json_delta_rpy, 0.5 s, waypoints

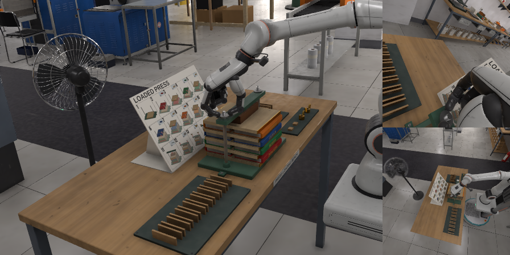R 532 169 207, -1 -1 -100, 80 59 -1, 11, tips 24 44 155, 25 88 157, 9 64 89, -14 60 80, -31 59 72. Base. Camera -132 1271 762, 54 -74 -41, -83 -56 -8

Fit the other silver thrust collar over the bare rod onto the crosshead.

{"arm": {"position": {"x": -0.3, "y": 0.8, "z": -5.3}, "rotation": {"roll": 0.0, "pitch": -0.1, "yaw": 0.0}, "grip": 0.00, "thumb": {"thumb_x": 1.3, "thumb_y": 5.9, "thumb_z": -2.4}, "index": {"index_x": 0.9, "index_y": -5.7, "index_z": -3.2}, "middle": {"middle_x": 0.0, "middle_y": 0.0, "middle_z": -0.1}, "ring": {"ring_x": -0.2, "ring_y": 0.4, "ring_z": -0.1}, "little": {"little_x": 0.6, "little_y": -0.2, "little_z": 0.4}}}
